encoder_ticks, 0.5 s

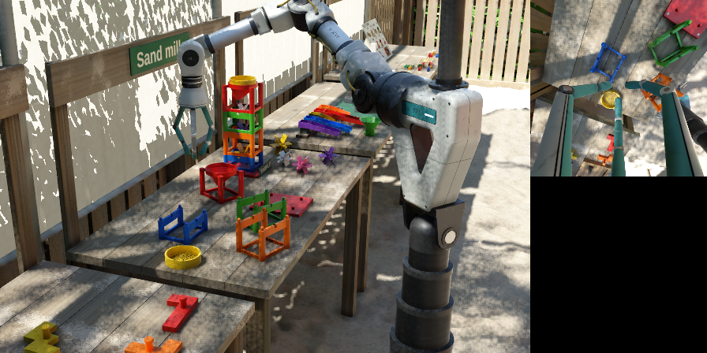R joints 9 119 -37 85 -56 68 29, 361 -651 276, 0 0 -100, -61 79 0, 30, tips 0 -21 199, 18 11 199, -19 11 199. Torso joints 349. Base. Camera 1066 1162 903, -43 -83 -34, -89 46 0
2152,3405,1630,3018,1405,2817,2383,30,0,-21,199,18,11,199,-19,11,199,349,0,0,2048

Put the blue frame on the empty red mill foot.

2197,3414,1593,3037,1410,2796,2377,31,0,-22,200,19,11,200,-19,11,200,298,0,0,2048
